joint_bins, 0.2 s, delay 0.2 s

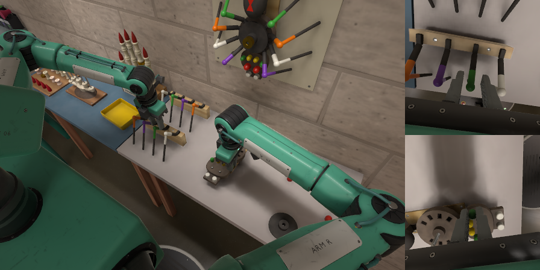R joints 78 34 -87 114 -101 91 -11, 499 -100 104, 0 -1 -100, -100 1 0, 13. L joints 102 50 -112 120 88 -74 -112, 501 221 125, 4 0 -100, -1 -100 0, 30. Torso joints 583. Base. Camera 103 -323 801, 50 41 -76, 56 -82 -8

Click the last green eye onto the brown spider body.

127 127 127 127 126 127 128 0 128 128 128 128 128 128 128 69 128 128 128 128
